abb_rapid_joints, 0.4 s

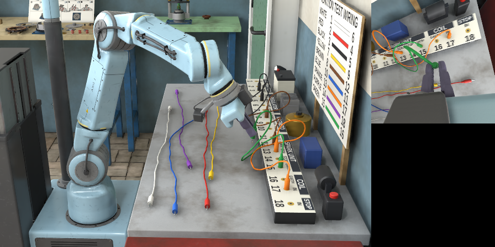R joints -7 12 -53 92 21 69 -70, 509 -250 155, 58 0 -82, -9 -99 -6, 10. Torso joints 276. Base. Camera 412 -1302 597, -5 92 -38, 100 4 -1
MoveAbsJ [-7.2,12.1,-53.1,92.4,20.6,68.7,-70.4], vmax, fine, tool0;
g_MoveTo 10.3;
Set_torso [275.5];
Set_base [0.0,0.0,0.0];

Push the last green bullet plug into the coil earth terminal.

MoveAbsJ [-1.3,20.1,-46.3,94.4,39.0,56.9,-82.7], vmax, fine, tool0;
g_MoveTo 0.4;
Set_base [0.0,0.1,0.0];
